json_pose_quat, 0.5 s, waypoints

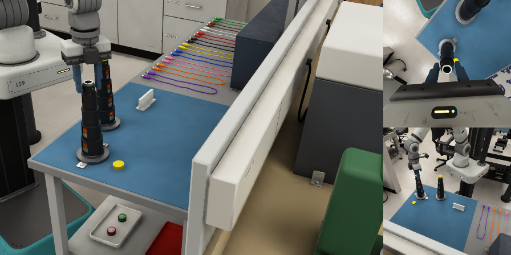R 536 -34 218, 0 -1 -100, 28 96 0, 39. Base. Camera 1400 -607 732, -56 64 -52, 72 69 6
{"arm": {"position": [0.536, -0.034, 0.218], "rotation": [0.002, 0.139, 0.990, -0.002], "gripper": 0.039}, "base": [0.000, 0.000, 0.000]}

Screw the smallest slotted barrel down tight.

{"arm": {"rotation": [0.002, 0.142, 0.990, -0.002], "gripper": 0.019}}
